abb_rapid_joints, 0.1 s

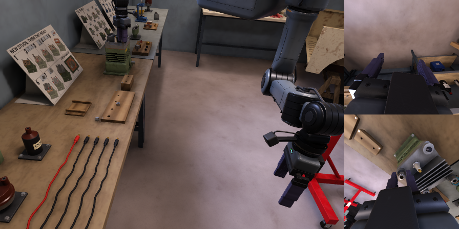R joints 79 128 -117 103 -54 -1 58, 42 -659 218, 0 0 -100, 8 -100 0, 26. L joints -3 -2 31 113 19 -105 69, 361 441 192, 12 -4 -99, 87 48 9, 94. Torso joints 628. Base. Camera 881 488 673, -63 -54 -57, -69 72 8
T_ROB_R: MoveAbsJ [79.3,128.2,-117.0,102.7,-54.3,-0.8,58.0], vmax, fine, tool0;
T_ROB_R: g_MoveTo 26.2;
T_ROB_L: MoveAbsJ [-2.7,-2.3,30.6,112.9,19.5,-105.2,69.1], vmax, fine, tool0;
T_ROB_L: g_MoveTo 94.0;
Set_torso [628.0];
Set_base [0.0,0.0,0.0];

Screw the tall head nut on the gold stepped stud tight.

T_ROB_R: MoveAbsJ [74.6,126.5,-116.9,103.0,-50.0,0.7,31.9], vmax, fine, tool0;
T_ROB_L: MoveAbsJ [-2.7,-2.5,30.7,112.5,19.5,-104.7,69.0], vmax, fine, tool0;
Set_torso [630.9];
Set_base [-0.1,-0.1,0.0];
